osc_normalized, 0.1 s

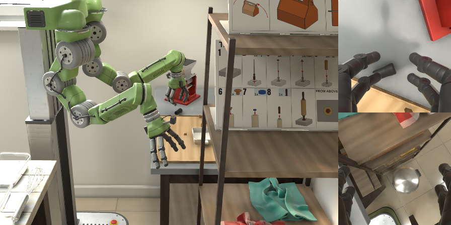R 453 -403 137, 44 -24 -87, -45 -89 2, 126, tips 18 -74 147, 18 74 147, -18 74 147, -18 -74 147. L 493 329 63, 7 13 -99, 84 53 13, 42, tips 18 29 147, 18 -29 146, -18 -29 146, -18 29 146. Base. Camera 439 -1691 869, 0 92 -40, 100 0 2

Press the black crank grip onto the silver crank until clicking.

[0.000, 0.000, 0.000, 0.000, 0.000, 0.000, -1.00, 0.000, 0.000, 0.000, 0.000, 0.000, 0.000, 0.000, 0.000, 0.000, 0.000, 0.000, 0.000, 0.008, -0.011, 0.001, -0.010, 0.025, -0.184, 0.34, 0.000, 0.000, 0.000, 0.000, 0.000, 0.000, 0.000, 0.000, 0.000, 0.000, 0.000, 0.000, 0.000, 0.000, 0.000]
